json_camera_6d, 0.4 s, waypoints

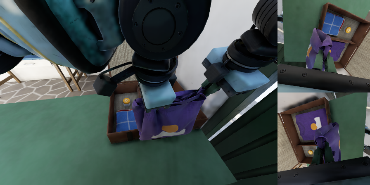R 210 -2 298, 0 51 86, 21 84 -50, 7. L 25 27 269, 1 51 86, -21 -84 50, 8. Base. Head 0 41. Camera 1377, 0 -75 -66
{"right": {"position": [0.210, -0.002, 0.298], "rotation": [0.979, -0.176, 0.107, 0.206, 0.840, -0.503], "gripper": 0.007}, "left": {"position": [0.025, 0.027, 0.269], "rotation": [-0.978, 0.184, -0.099, -0.209, -0.838, 0.504], "gripper": 0.008}, "base": [0.000, 0.000, 0.000], "head": [0.000, 0.721]}

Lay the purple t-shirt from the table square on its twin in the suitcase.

{"right": {"position": [0.210, -0.002, 0.298], "rotation": [0.976, -0.188, 0.112, 0.219, 0.835, -0.506], "gripper": 0.005}, "left": {"position": [0.026, 0.026, 0.269], "rotation": [-0.976, 0.191, -0.109, -0.219, -0.833, 0.507], "gripper": 0.004}, "base": [0.005, -0.017, -0.008], "head": [0.000, 0.719]}
